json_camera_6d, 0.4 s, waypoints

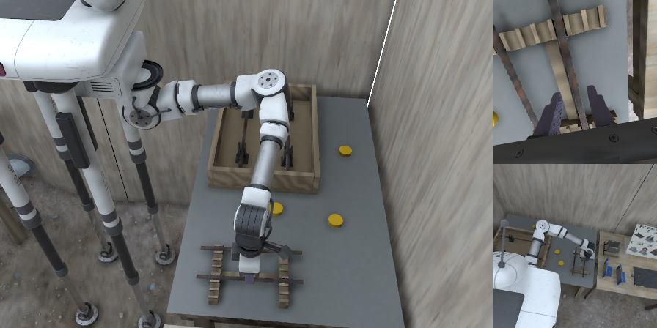R 9 278 1123, 0 69 73, -6 73 -69, 36. Base. Camera 1070, 1 -69 -73
{"arm": {"position": [0.009, 0.278, 1.123], "rotation": [0.998, 0.043, -0.037, -0.056, 0.725, -0.686], "gripper": 0.036}, "base": [0.000, 0.000, 0.000]}

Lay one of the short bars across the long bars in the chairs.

{"arm": {"position": [0.008, 0.300, 1.145], "rotation": [0.998, 0.043, -0.038, -0.058, 0.724, -0.688], "gripper": 0.036}, "base": [0.000, 0.000, 0.000]}
